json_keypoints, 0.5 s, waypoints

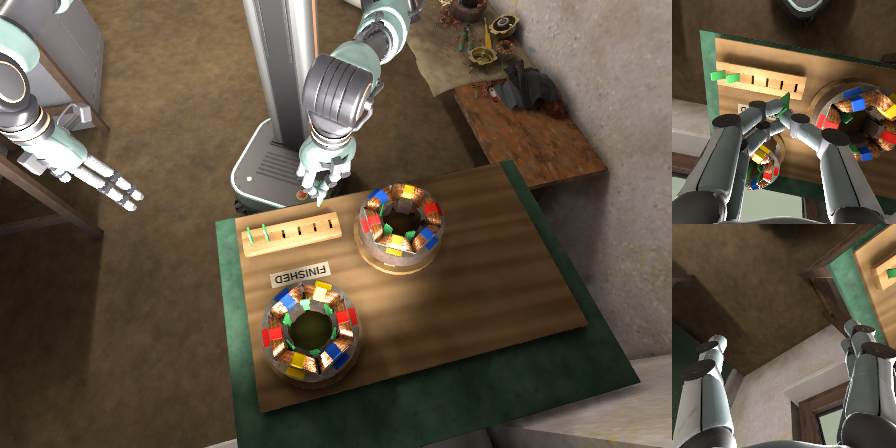R 626 -19 220, 0 0 -100, 0 100 0, 126, tips 0 -75 146, 12 74 147, -12 74 147. L 481 359 208, -1 -13 -99, -64 76 -9, 0, tips 0 3 145, 12 -9 146, -12 -4 145. Base. Camera 807 503 756, -43 -15 -89, -34 94 0
{"right": {"points": [626.3, -18.9, 340.0, 626.0, -92.2, 220.2, 626.1, 53.9, 219.9], "thumb": [0.0, -74.9, 145.6], "index": [11.5, 73.7, 146.7], "middle": [-11.5, 73.7, 146.7]}, "left": {"points": [481.8, 374.0, 326.9, 474.6, 366.4, 206.9, 487.4, 351.1, 208.8], "thumb": [0.0, 3.4, 144.6], "index": [11.5, -8.7, 146.1], "middle": [-11.5, -3.9, 145.2]}, "base": [0.0, 0.0, 0.000]}

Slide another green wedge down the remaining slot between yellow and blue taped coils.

{"right": {"points": [626.3, -19.0, 339.9, 626.0, -92.3, 220.1, 626.0, 53.8, 219.7], "index": [11.5, 73.6, 146.8], "middle": [-11.5, 73.6, 146.8]}, "left": {"points": [428.9, 471.4, 324.7, 418.1, 470.4, 204.8, 418.9, 450.5, 206.5], "thumb": [0.0, -4.0, 140.5], "index": [11.5, 0.3, 142.1], "middle": [-11.5, 1.5, 142.7]}, "base": [0.0, 0.1, 0.000]}
